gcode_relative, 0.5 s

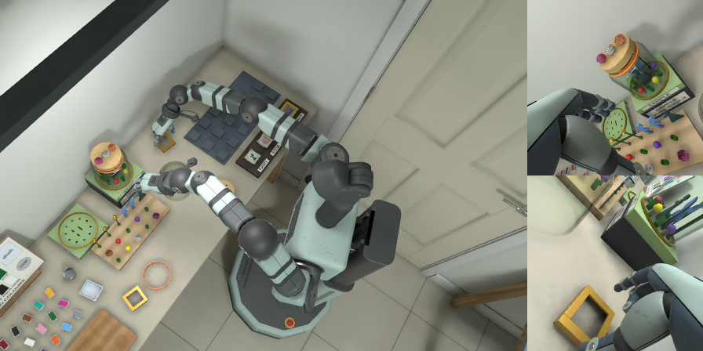R 657 -236 49, -1 1 -100, 48 88 0, 48, tips 12 -2 104, 13 81 105, 5 37 62, -8 34 55. L 562 37 266, 0 0 -100, -100 0 0, 81, tips 13 10 103, 18 -89 104, 3 -89 105, -11 -90 102. Base. Camera 278 449 1526, -1 -41 -91, -95 -28 14

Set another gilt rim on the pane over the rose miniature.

T1 G91 G1 X2.0 Y0.7 Z-9.6 A0.1 B0.1 C-0.4 S48.2
T2 G91 G1 X-0.3 Y-0.2 Z0.2
